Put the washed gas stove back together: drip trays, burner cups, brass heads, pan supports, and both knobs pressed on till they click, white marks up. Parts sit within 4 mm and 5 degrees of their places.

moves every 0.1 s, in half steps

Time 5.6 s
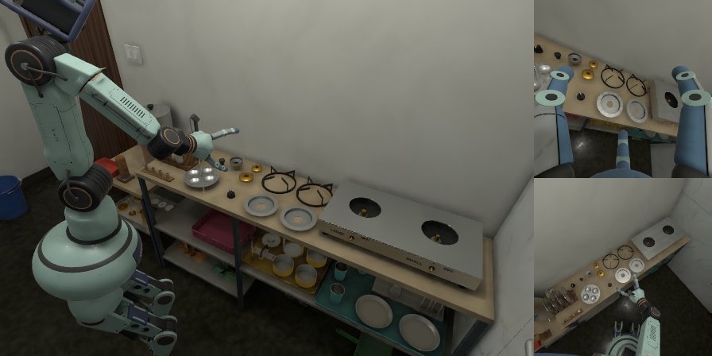C535 R459632493554544572579503438142t500418647i571541647m429541647e359548450

hold
B500499501
B502497502
B504495504
B506492507
B507489509
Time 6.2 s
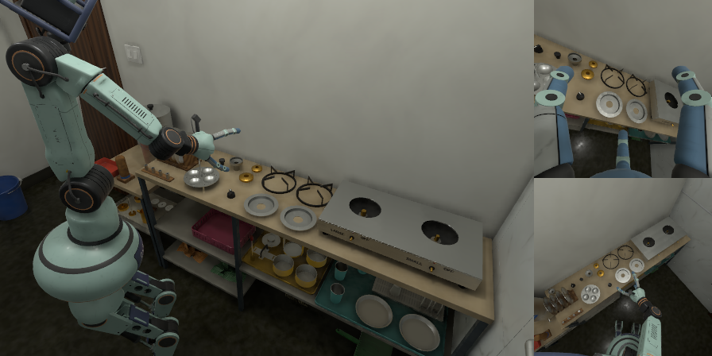C535 R461632493553544572579503439142t500418647i571541647m429541647e361548448

B509486512
B511484514
B513482516
B515480517
B516477519
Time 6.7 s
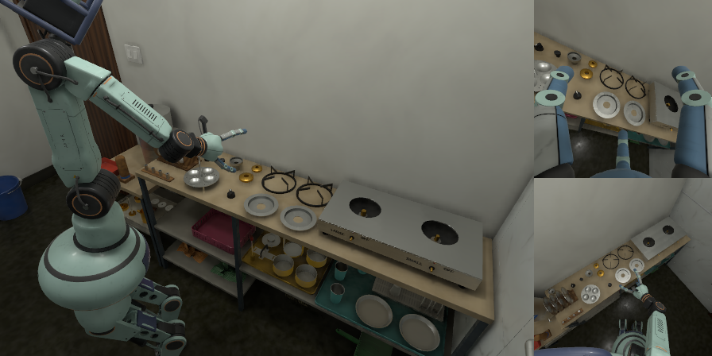C535 R467632491549544575583503444142t500418647i571541647m429541647e370548441

B517475521
B519473524
B521471525
B522469526
B523469527
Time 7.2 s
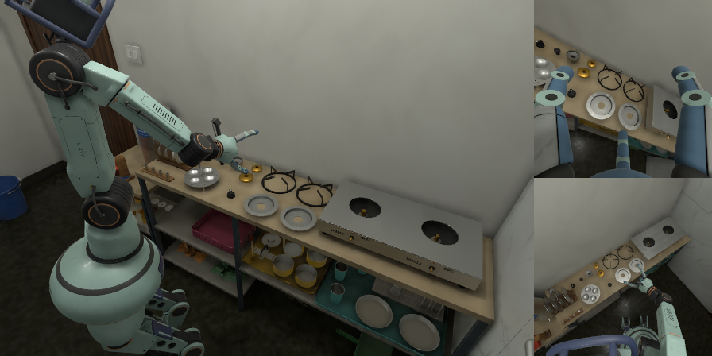C535 R478632488542544579587503451142t500418647i571541647m429541647e385548430

B524467530
B525465531
B526463531
B526463531
B527463532
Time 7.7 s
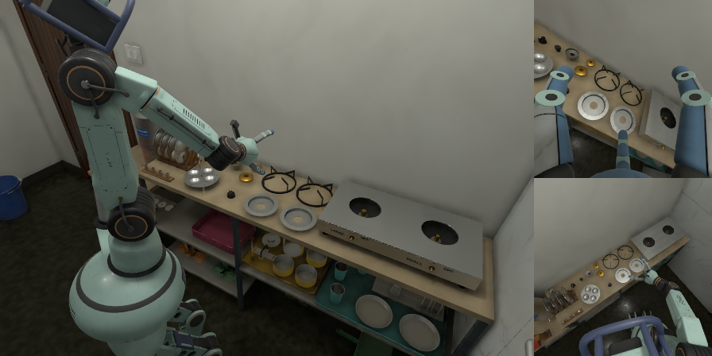C535 R491632487533544583592503462142t500418647i571541647m429541647e406548419

B528463533
B528462534
B528461534
B528460534
B527462533
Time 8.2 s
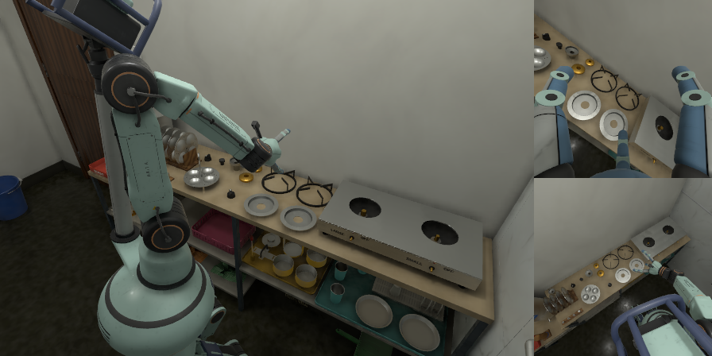C535 R506632487522544587596503474142t500418647i571541647m429541647e431548409

B528462533
B528462533
B527463533
B527463532
B525464530
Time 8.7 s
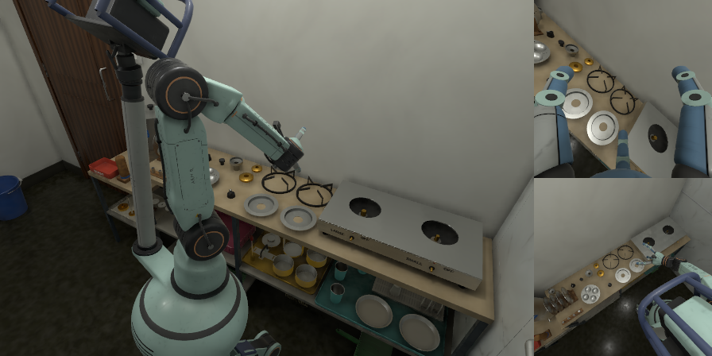C535 R521632489511544589599503486142t500418647i571541647m429541647e456548402

B524465530
B524466530
B523468528
B522470526
B521472525
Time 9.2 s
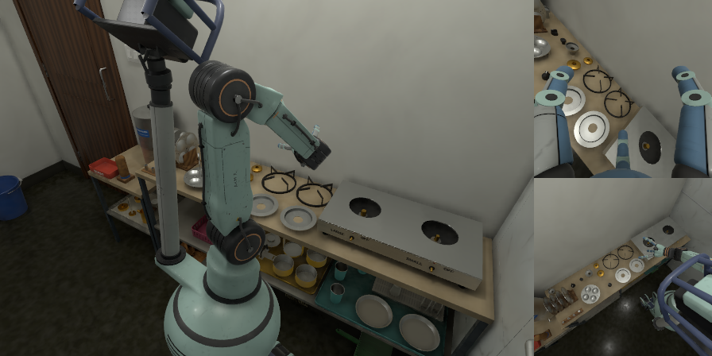C535 R533632493501544590600503497142t500418647i571541647m429541647e478548399

B518474522
B517476520
B516477519
B514480518
B512482516
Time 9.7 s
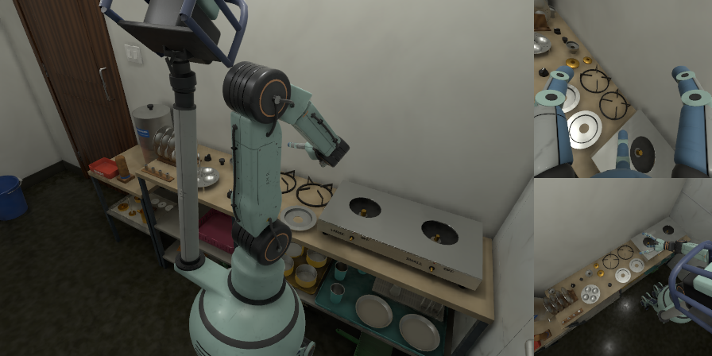C535 R542632496494544590600504505142t500418647i571541647m429541647e494548398

B511485513
B509487511
B507490509
B505492507
B503495504
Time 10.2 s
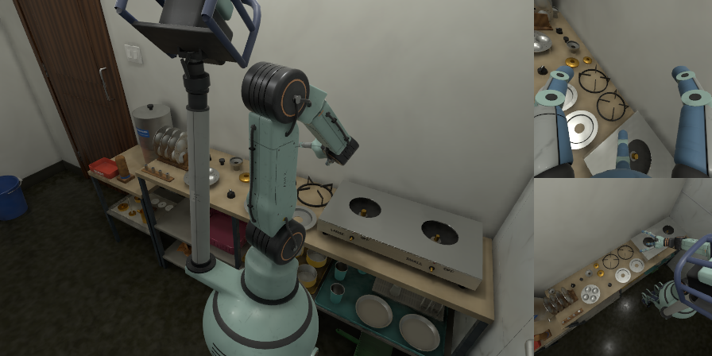C535 R546632498491544589600504509142t500418647i571541647m429541647e502548398

hold
hold
hold
hold
hold
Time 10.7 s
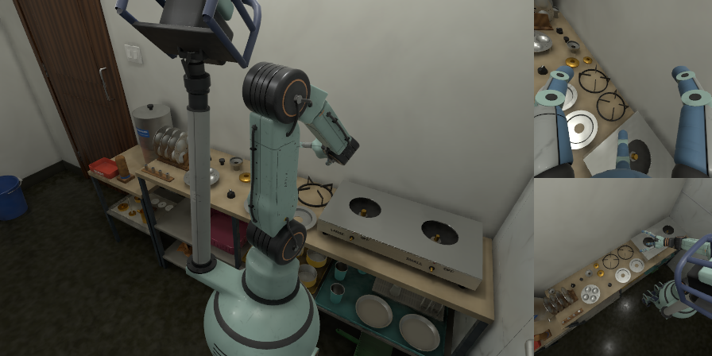C535 R546632498490544589600503509142t500418647i571541647m429541647e503548398

Rt500499499i501501499m499501499
Rt500493496i507504496m493504496
Rt500483490i515509491m485509491
Rt500477484i521512485m479512485
Rt500480484i518511485m482511485
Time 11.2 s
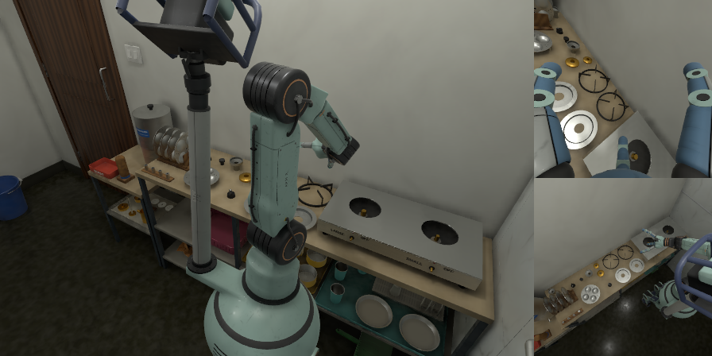C535 R546632498490544589600503509142t500402637i584549639m416549639e503548398

hold
hold
Rt500499499
hold
R496506502498496500500t500510508i491494506m509494506
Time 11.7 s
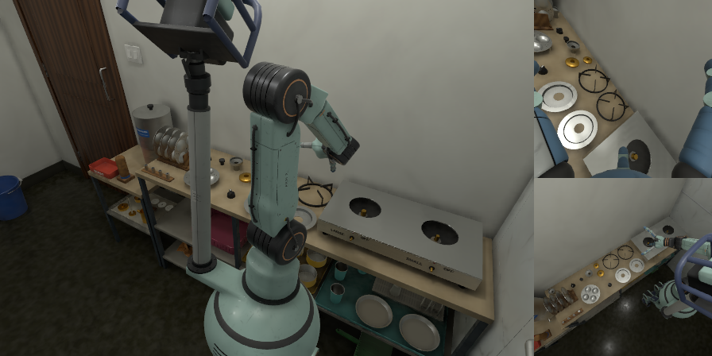C535 R546632498490544589600503509142t500391627i593555630m407555630e503548398

R487518507490490501500t500512510i489493508m511493508
R475534515480480500500t500512509i489493508m511493508
R462550522472470499500t500502501i498498502m502498502
R453560527468464499500t500512506i484490508m516490508
R451564529465460496500t500502502i497498503m503498503
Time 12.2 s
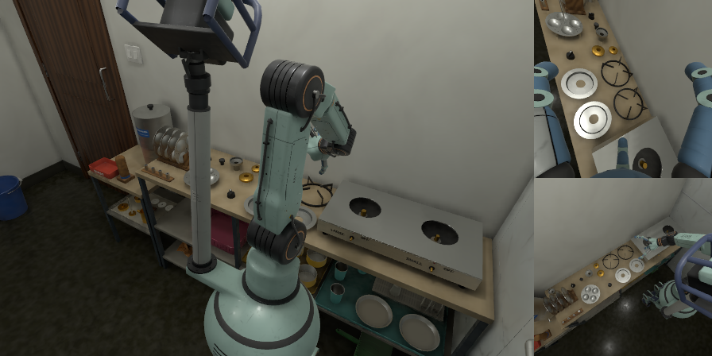C535 R536645503470563572594508532142t500408639i577544641m423544641e511548406

R449566530465458492500
R447566528467460487500t500499501
R447566528470460483500t500512505i483491507m517491507
R447566530472458479500t500502501i500501500m500501500
R445568530473458477500i503502498m497502498
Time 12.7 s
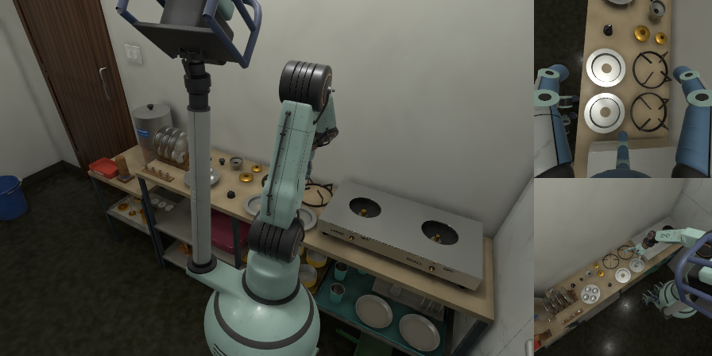C535 R521664509461585535576509564142t500412642i573543644m427543644e520553424

R445568530477460474500
R443570528479458470500
R442572526483460468500t500499500
R441576528485460467500
R443576528489462469500
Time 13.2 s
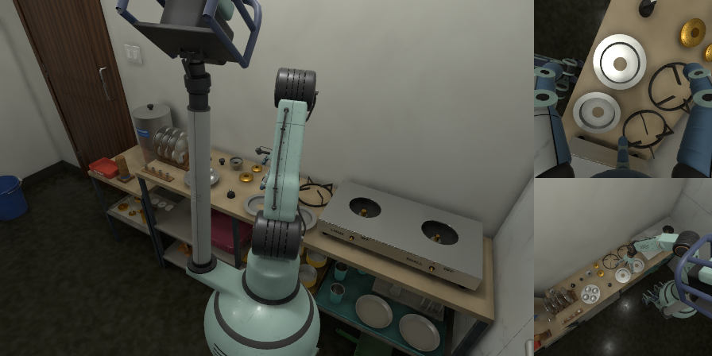C535 R506684516480598506549505587142t500408640i580546640m420546640e516563446

R446574524493466471500
R454564519495470474500
R465550514498476480500
R477534510501484486500
R485522506501490492500
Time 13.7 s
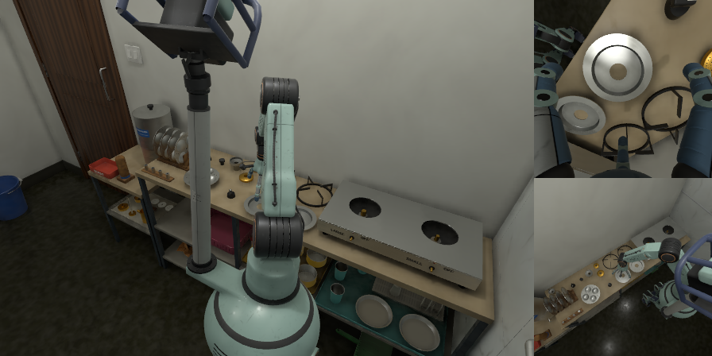C535 R497699520499600500528500596142t500408641i580546640m420546640e507573460

hold
hold
R500500500
hold
hold
hold
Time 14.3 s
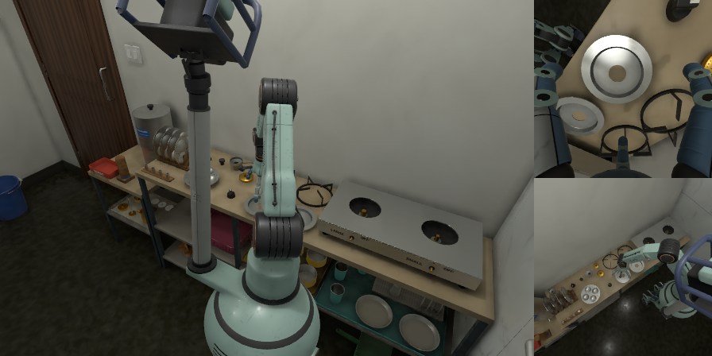C535 R497699521499600500528500596142t500408641i580546640m420546640e506574461

R497516488498500498500
R494536481
R492554483
R495564490
R500566496498500500500
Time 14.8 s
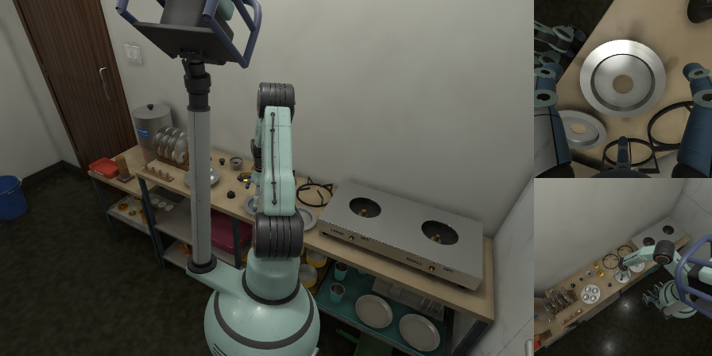C535 R495712517500600499528501596142t500408641i580546640m420546640e505578465

R500564500
R500548502
R500532500
hold
R500504500
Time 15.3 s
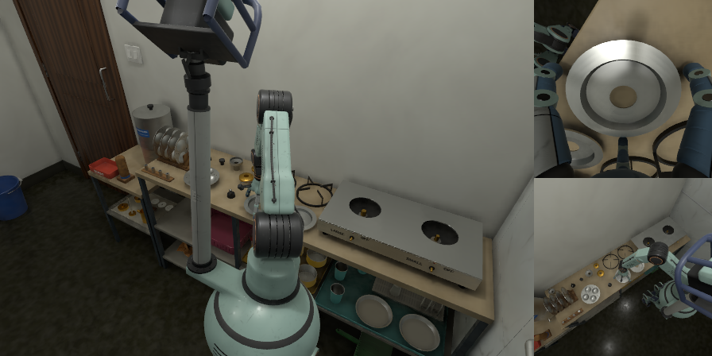C535 R495721517500600498528502596142t500408641i580546640m420546640e504586471

hold
Rt500513506i491495506m509495506
hold
Rt500511505i491495505m509495505
Rt500499500i498499501m499500500
Rt500501500i490494504m510494504
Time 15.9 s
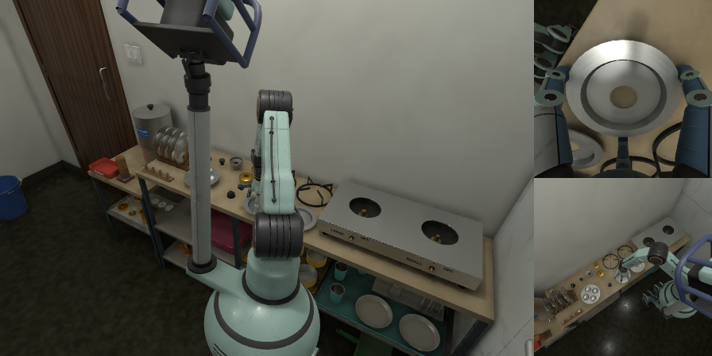C535 R495721517500600498528502596142t500416645i574543645m425543644e504586471

Rt500511503i478487507m523487507
Rt500520505i469482507m533481508
Rt500521505i470484507m531483507
R500498500
R500492500
R500484500
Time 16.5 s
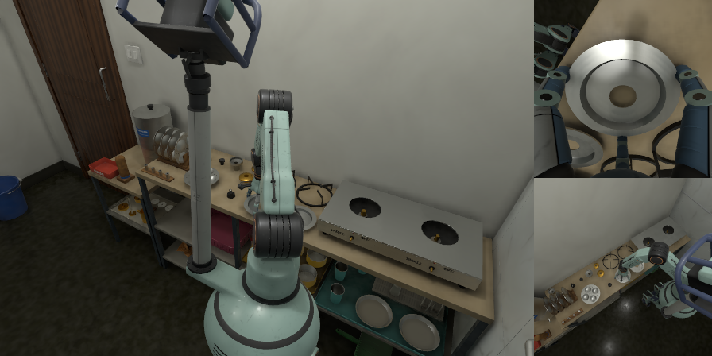C535 R495720517500600498528502596142t500418645i572540646m428540645e504585471

R500476500
R500472500
R500472500
R500478500
hold
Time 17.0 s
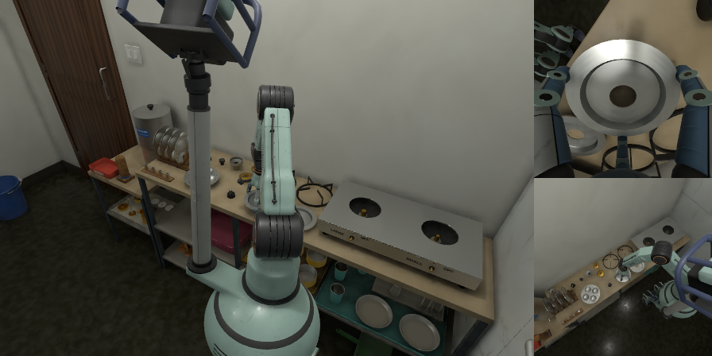C535 R496714517500600498527501596142t500418645i572540646m428540645e505581467

hold
hold
R504480498
R514458495500504500500
R541448486500510500500
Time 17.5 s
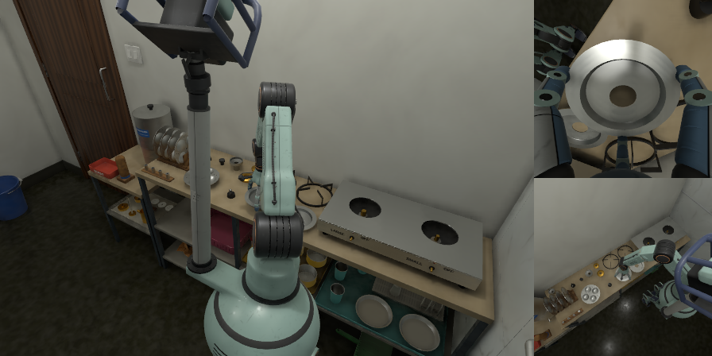C535 R498708516500600498529501596142t500418645i572540646m428540645e505578465

R568452475500518500500
R587454469500524498500
R593458466500526498500
R595464464500526498500
R599470463500528498500
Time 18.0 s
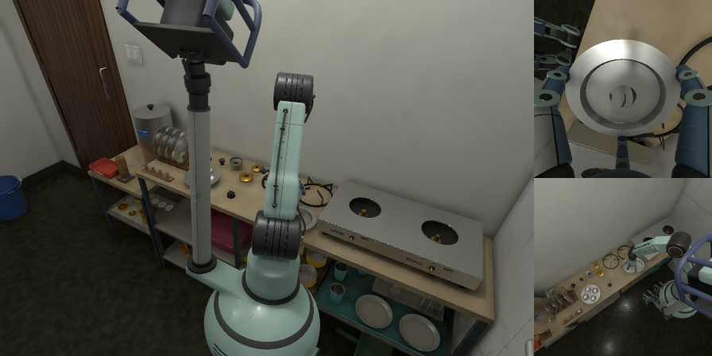C535 R522697507500600499550501586142t500418645i572540646m428540645e516568453

R599478465498530498500
R599482463498530498500
R601484463500532498500
R601488463500532496500
R603492463500530496500
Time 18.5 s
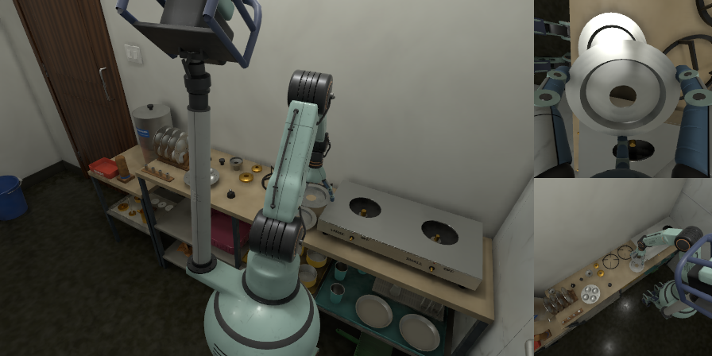C535 R549692497501600498574500568142t500418645i572540646m428540645e526564445

R601494463498530498500
R601496463498532498500
R601496463500530496500
R601494463500528496500
R601494463500528498500
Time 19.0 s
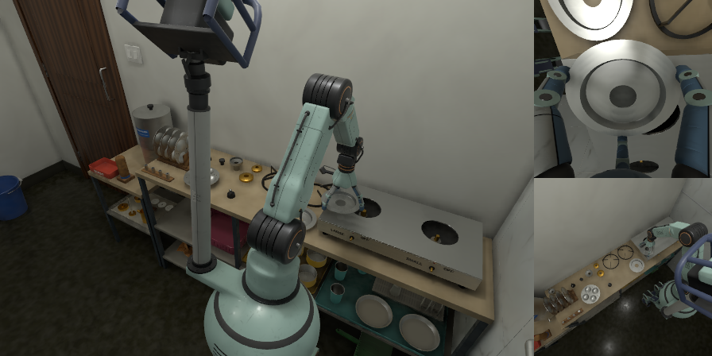C535 R577691487502600497590500544142t500418645i572540646m428540645e537566441

R601494463498528498500t500521505i471485506m529484506
R603496463498528496500
R601496463500528498500
R603494463500528498500
R601494463500526498500
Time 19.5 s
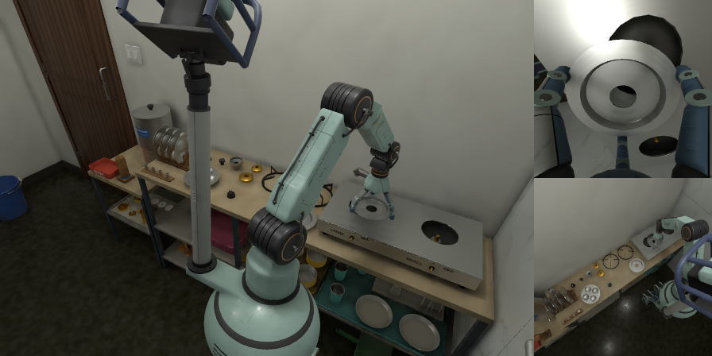C535 R604690477501600496598499519142t500418645i572540645m428540645e549570439

R600494461500524498500
R602494461500522498500
R603494463502522498500
R601496463502520500500
R601496463502520500500
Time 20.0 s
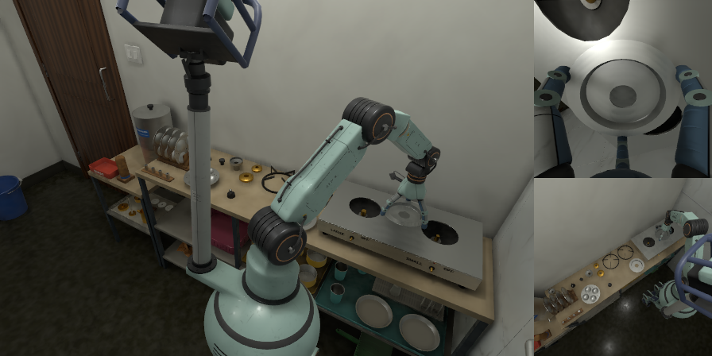C535 R632688466500600497600500499142t500418645i572540645m428540645e563579435

R601494463502520500500
R600494461502518500500
R599498461502516500500
R593504466502514500500
R572524474502510498500
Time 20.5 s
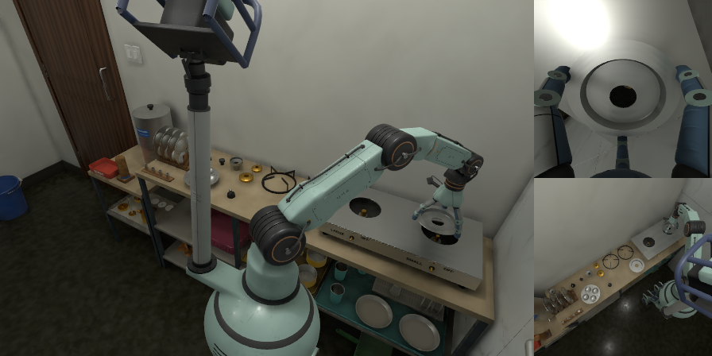C535 R658688456499600499598501483142t500418645i572540645m428540645e580596430

R546542483502506498500t500522505i472484507
R521542494
R506532499
R500516500
hold
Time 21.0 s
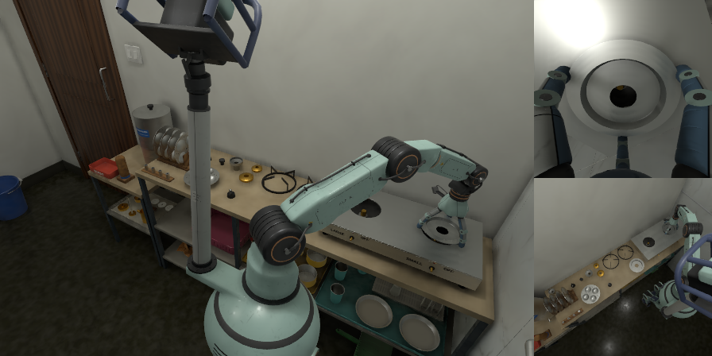C535 R662697455500600500598500481142t500418645i572540645m428541645e585605429

hold
hold
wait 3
R494500501
R488500503
R490504503502500502500
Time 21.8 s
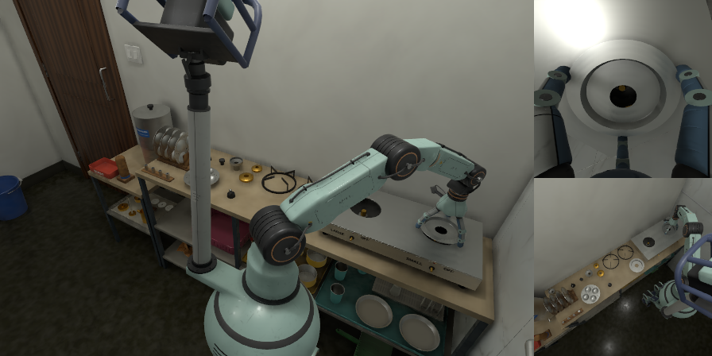C535 R661697455500600500598500481142t500418645i572540645m428541645e584603430

R496512500
R502514498
R502510500
hold
hold
Rt500516504i479489506m521488506
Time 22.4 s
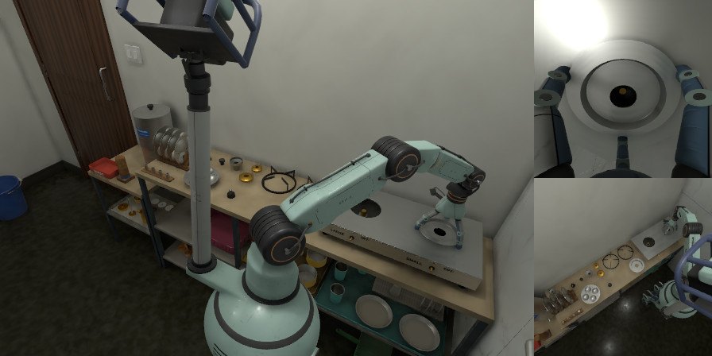C535 R661699455499600500598501481142t500418645i572540645m428541645e585604430

Rt500505502i493496503m507496503
Rt500499500i501500500m499500500
Rt500497500i503501500m498501500
Rt500496498i504502498m496502498
Rt500493496i506504496m494504496
Rt500495497i503503497
Ri501502499m498502499
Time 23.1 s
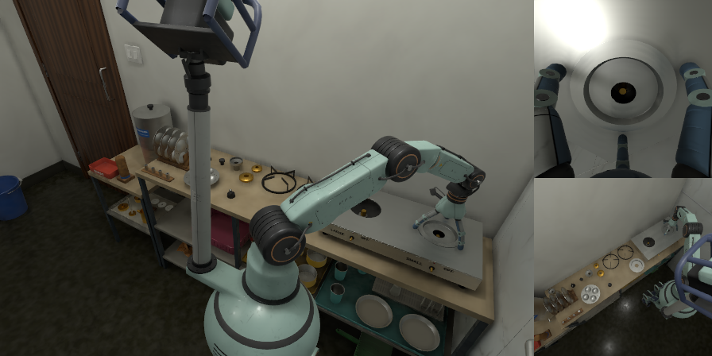C535 R661699455499600501598501481142t500410642i579544642m421545642e585604430

Rm501500500
Rt500501501
Ri499500500
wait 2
R500478500
R496458500t500498498i502501498m498501499
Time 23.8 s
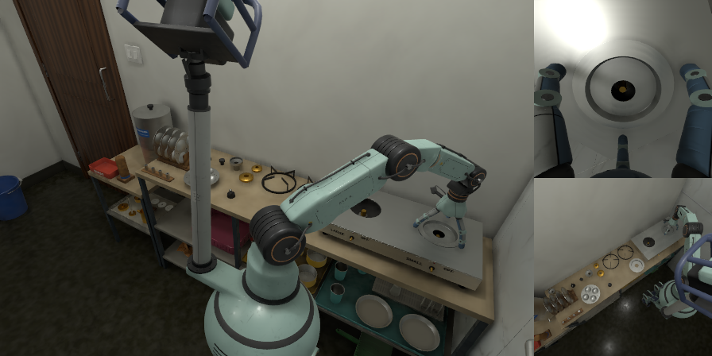C535 R661696455499600501598501481142t500410643i577545642m422545642e584603429

R477448506500496496500
R455452515499492494500
R426468524499486492500m499501499
R405490530499482490500
R395498533501480488500
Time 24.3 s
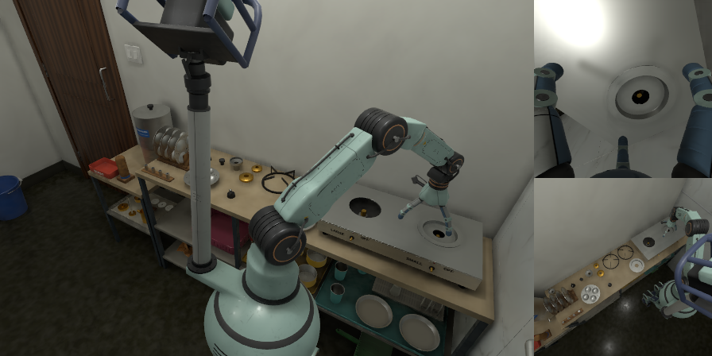C535 R643688461507600501599493493142t500408641i579546640m420546641e571585431

R393500531503478490500
R395500531503476490500
R397500531501474492500
R395500533501474494500
R395502533503474494500
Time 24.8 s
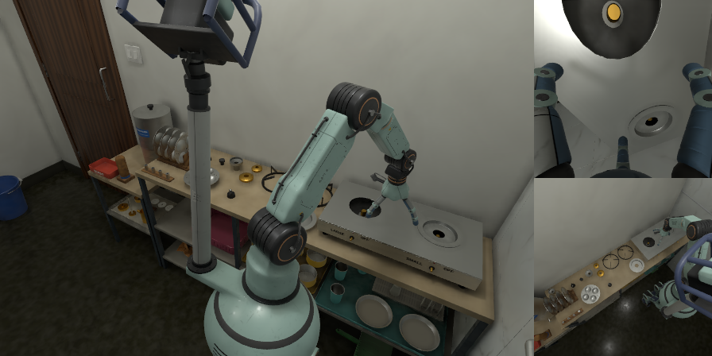C535 R615688470516599506597483516142t500408641i579546640m420546640e551569433

R397502531502472496500
R397500531500470498500
R397500533500470500500
R397500533500470502500
R397500533496468504500
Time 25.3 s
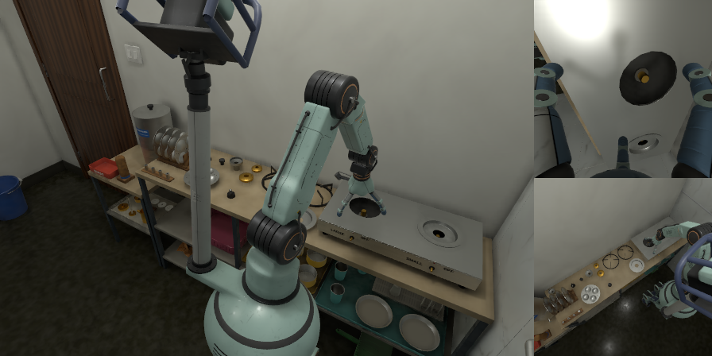C535 R587688479516598511589481542142t500408641i579546640m420546640e537561432

R399500533495466507500
R397502535495466509500
R397504535493464509500
R397508533491464509500
R397512535491464507500
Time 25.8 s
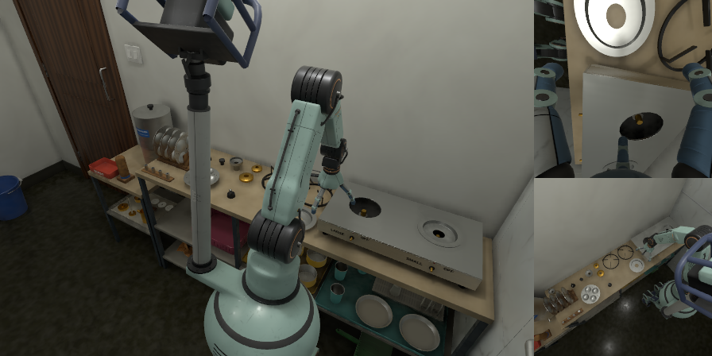C535 R558689488507600507570490570142t500408641i579546640m420546640e528559435

R401522535491464507500
R407532532491466507500
R422538526493472507500
R440538518495478507500
R459532514496484504500
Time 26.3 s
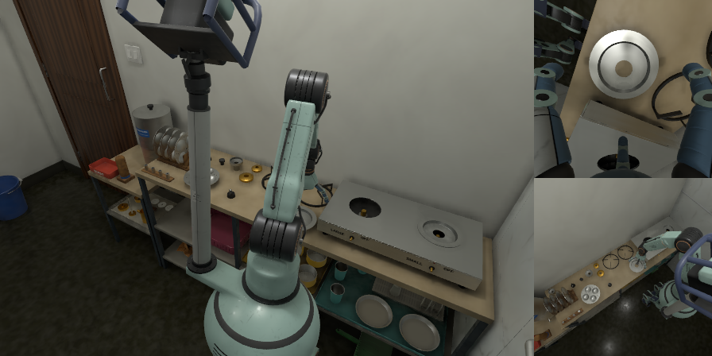C535 R537698495501600501549499587142t500408641i579546640m420546640e524564445

R477522508498490502500
R488512503
hold
hold
hold
R500518500
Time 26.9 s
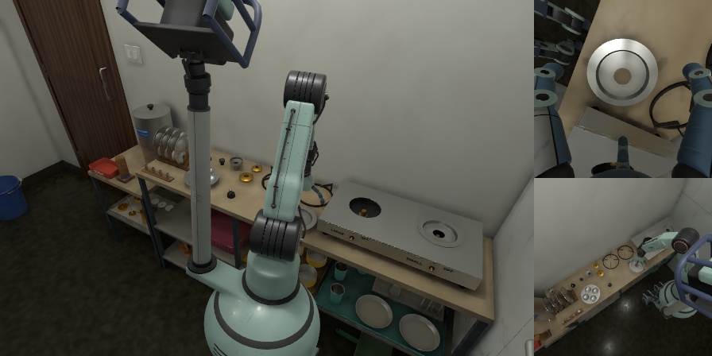C535 R535700496500600500547500588142t500408641i579546640m420546640e523565448

R498538500498500500500
R496558500
R496568502498500500500
R498564500
R498556498
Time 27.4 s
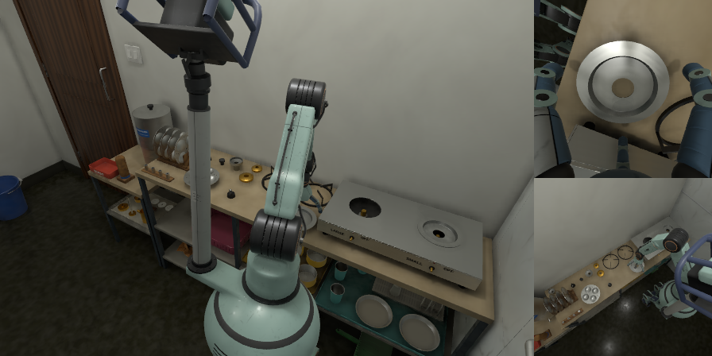C535 R534715496500600498547502588142t500408641i579546640m420546640e526575458

R500540498
R500528500
R500514500
hold
hold
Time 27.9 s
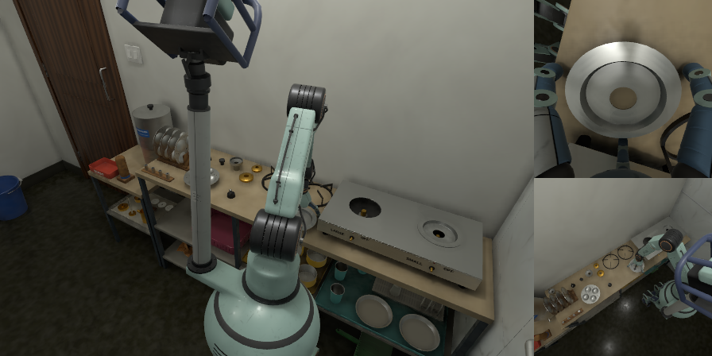C535 R534722496500600499547501588142t500408641i579546640m420546640e527579462

Rt500506504i497498503m504497504
Rt500512506i492495506m510494506
Rt500511505i491495506m511494506
Rt500508503i490494504m511494504
Rt500497499i496498502m503498502
Rt500506502i484491506m515491506
Rt500517504i473485507m527484507
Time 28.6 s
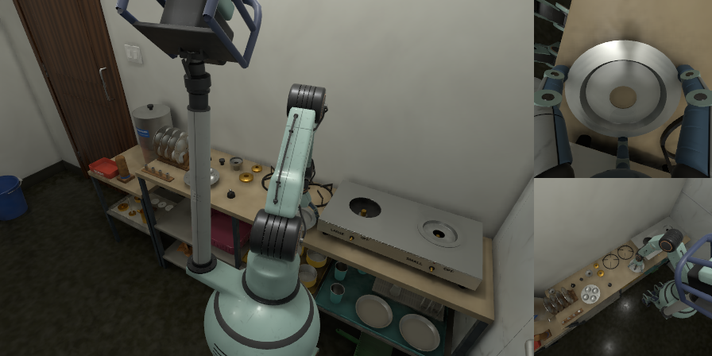C535 R534721496500600499547501588142t500416645i572541645m428541646e527579462

Rt500522505i469483507m531482507
R500500500i470483507
R500496500
R500488500t500521505
R500480500i471482506
R500474500
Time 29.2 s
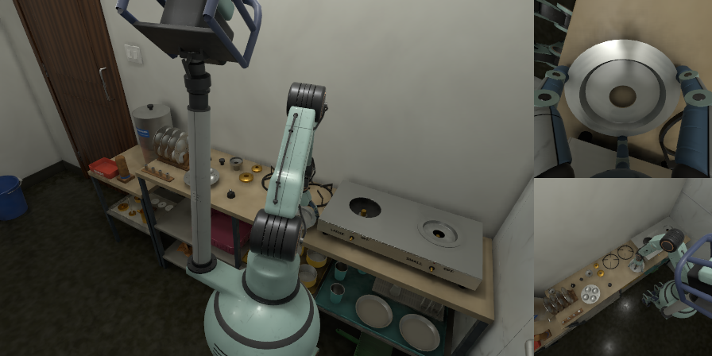C535 R534719496500600499547501588142t500417645i572541646m429540646e526577461

R500472500
R500474500
R500486500t500522506i472481507m527484506
R500494500
hold
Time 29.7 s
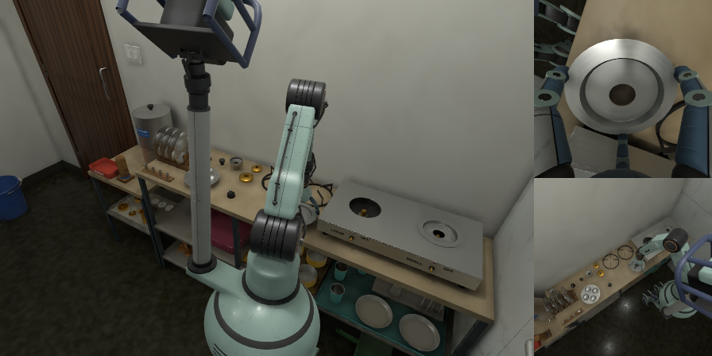C535 R534714496500600499547501588142t500417645i571541646m430540646e526574457

Ri473480507
R500498500
R500480500
R500456500
R500428500t500523505i472480506m525483505
R502410500
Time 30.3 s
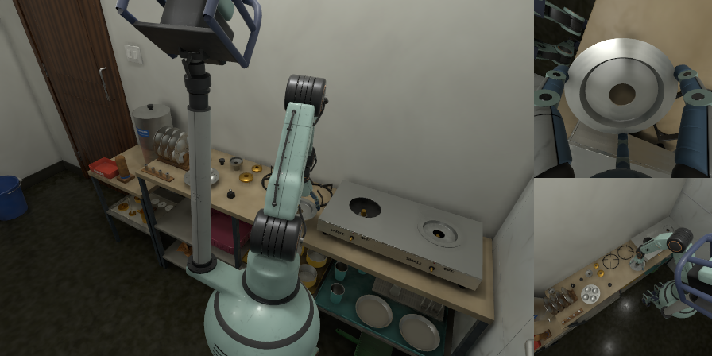C535 R534705496500600499547501588142t500416645i572540646m430540646e524568451

R520404498500506498500
R544414495500514498500
R572444494500522498500
R596468494502530498500t500524506i473480506m524483506
R606488493502532500500
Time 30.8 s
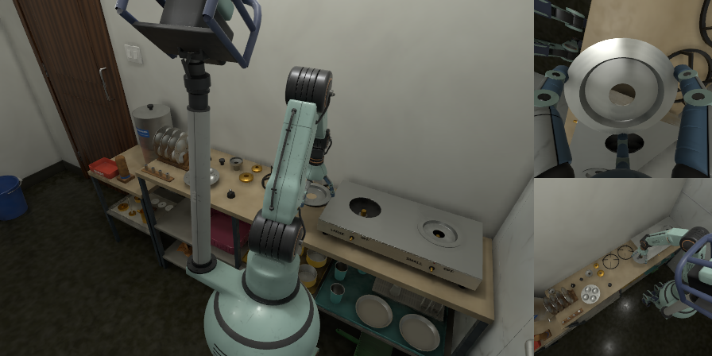C535 R549686494501600500560500580142t500416645i572540646m430539646e525561439

R608496493502532498500
R606500491504532498500
R608500491504530498500
R606500493504528498500i474479506m523483505
R610502492504528496500
